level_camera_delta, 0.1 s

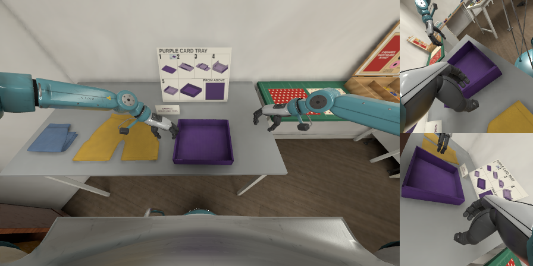R 283 468 369, 0 100 0, -76 0 66, 47, tips 15 16 125, 21 78 126, 4 79 126. L -153 505 334, -1 100 1, -100 -1 -5, 47, tips 15 -16 124, 21 -78 125, 4 -78 125. Base. Head 0 55. Camera 601, 0 82 57, 100 0 0

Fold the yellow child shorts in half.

R500500500500500500501t500500500i500500500m500500500 L475501483499499500500t500500500i500500500m500500500
